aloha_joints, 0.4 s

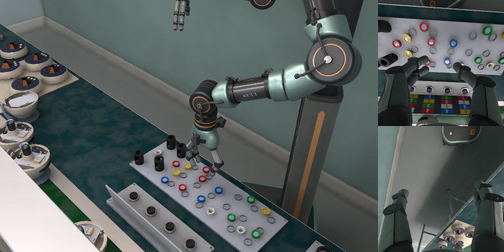R joints 6 0 109 0 -115 -90, 432 -237 266, 0 0 -100, 0 100 0, 126, tips 0 -75 146, 12 74 147, -12 74 147. L joints -38 37 106 32 -65 -21, 212 395 103, 0 -1 -100, -85 52 0, 47, tips 0 33 146, 12 -32 147, -12 -32 147. Torso joints 931. Base. Camera 61 1229 893, 18 -77 -61, -97 -23 1
[-0.660, 0.644, 1.851, 0.553, -1.142, -0.369, 0.38, 0.000, 0.033, 0.146, 0.012, -0.032, 0.147, -0.012, -0.032, 0.147, 0.100, -0.001, 1.897, -0.003, -1.999, -1.572, 1.00, 0.000, -0.075, 0.146, 0.012, 0.074, 0.147, -0.012, 0.074, 0.147, 0.931, 0.000, 0.000, 0.000]

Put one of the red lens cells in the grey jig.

[-0.518, 0.369, 1.622, 0.362, -1.097, -0.471, 0.15, 0.000, 0.020, 0.142, 0.012, -0.022, 0.144, -0.012, -0.022, 0.144, 0.100, -0.002, 1.898, -0.004, -1.999, -1.573, 1.00, 0.000, -0.075, 0.146, 0.012, 0.074, 0.147, -0.012, 0.074, 0.147, 0.932, 0.000, 0.000, 0.000]
